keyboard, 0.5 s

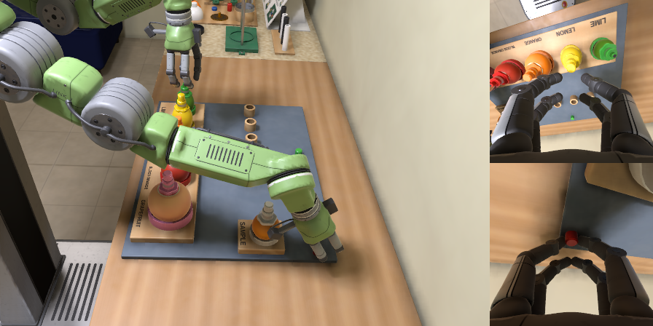R 221 708 563, 46 88 13, -28 0 96, 12, tips 19 -13 146, 18 15 146, -18 6 144, -18 -7 144. L -116 549 957, 8 100 -2, 24 0 97, 28, tips 18 22 147, 18 -22 146, -18 -22 146, -18 22 147. Base. Camera 1604, 4 65 76, 100 -6 0

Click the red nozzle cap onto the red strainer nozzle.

R> r50 x12 thumb 0 -3 1 index 0 4 1 middle 0 4 2 ring 0 -3 2 L> d48 f20 s10 k1 l4 z2 ring 0 1 0
